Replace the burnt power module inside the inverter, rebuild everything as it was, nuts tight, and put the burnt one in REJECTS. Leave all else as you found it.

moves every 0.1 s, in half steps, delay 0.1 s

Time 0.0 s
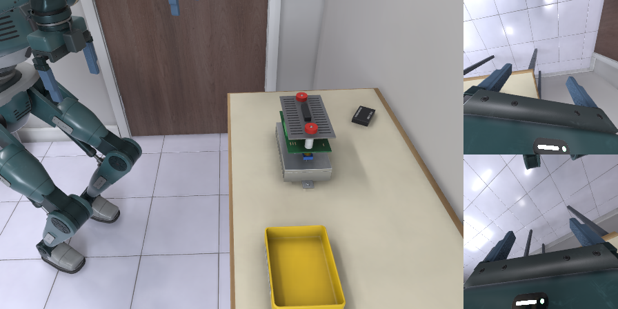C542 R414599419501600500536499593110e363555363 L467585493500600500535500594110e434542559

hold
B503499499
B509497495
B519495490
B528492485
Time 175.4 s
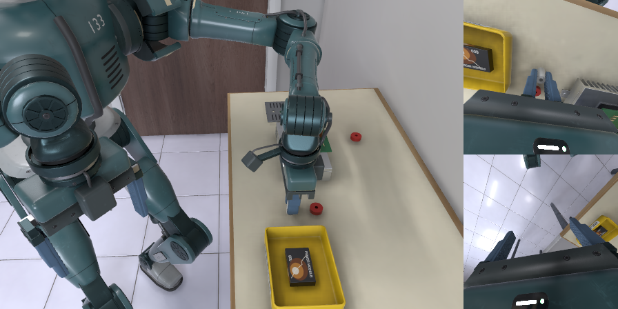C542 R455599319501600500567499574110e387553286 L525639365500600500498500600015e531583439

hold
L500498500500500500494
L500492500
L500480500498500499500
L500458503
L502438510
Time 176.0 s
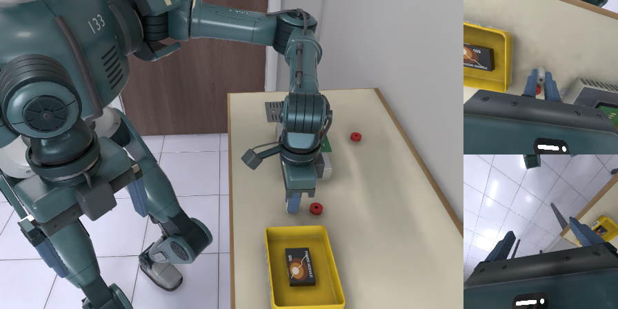C542 R455599319501600500567499574110e387553286 L525636365500600500498500600015e531581440

L504416527
L509402546
L513406567
Re500500500 L516420582e497462573
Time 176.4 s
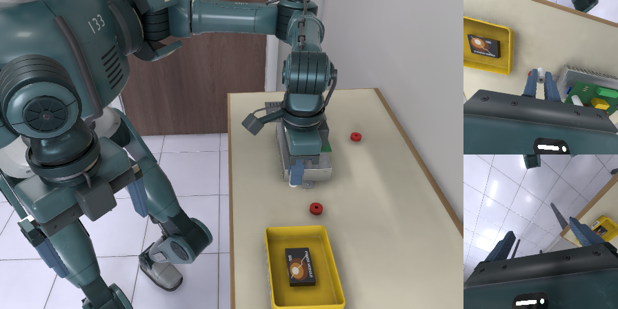C542 R455599319501600500567499574110e387553286 L526618371500600499498501600015e532574448

L518432595
L519446603
L521460610
L522470613502502501500
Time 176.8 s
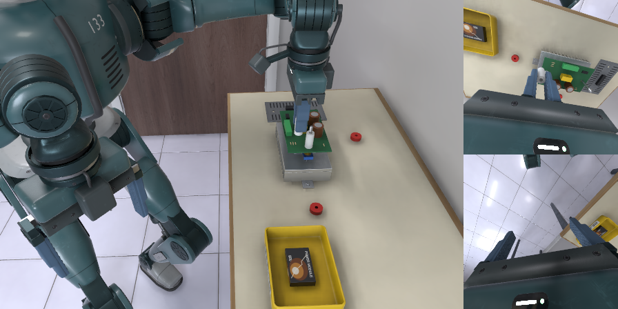C542 R455599319501600500567499574110e387553286 L530604392500600499498501600015e529569468

L523484617
L523498611
L516512588
L510522557
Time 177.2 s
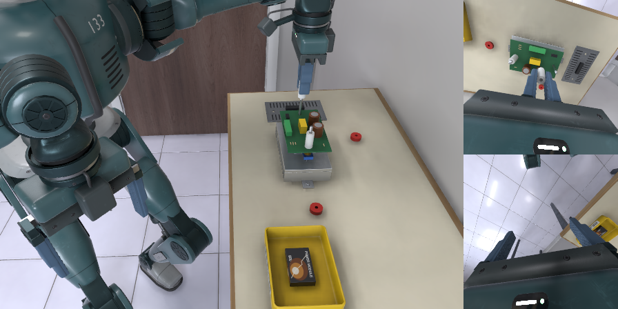C542 R455599319501600500567499574110e387553286 L534602416500600499498501600015e519570488

L506518528
hold
hold
hold
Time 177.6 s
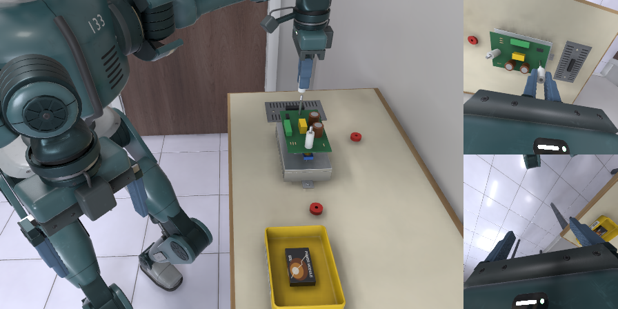C542 R455599319501600500567499574110e387553286 L535604421500600500499500600015e517570491

L501508498
L501516498
L502522501
L502522501
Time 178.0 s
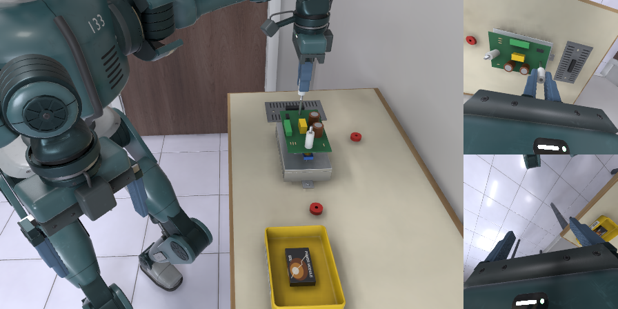C542 R455599319501600500567499574110e387553286 L536607421500600500499500600015e516571492

L500522500
L498520499
L501512498
hold
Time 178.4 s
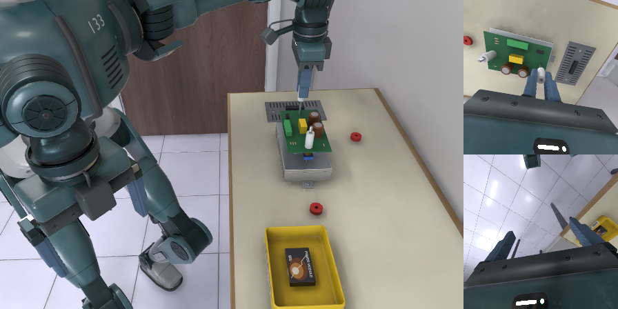C542 R455599319501600500567499574110e387553286 L535610421500600500499500600015e516571492

hold
L503506500
L506504499
hold
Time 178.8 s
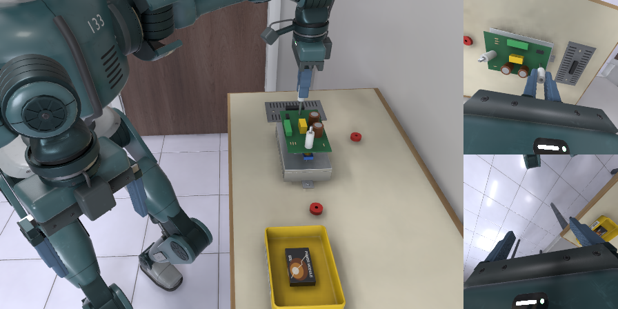C542 R455599319501600500567499574110e387553286 L536611421499600500499500600015e516571492

hold
L497500500
L494500501
hold
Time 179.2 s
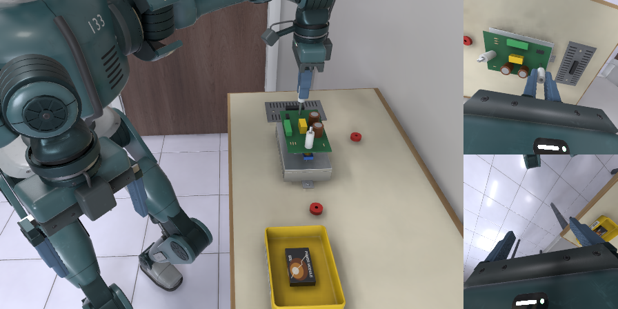C542 R455599319501600500567499574110e387553286 L535611421500600500499500600015e516571492

L497498500
L499498502
L500498503
hold
hold
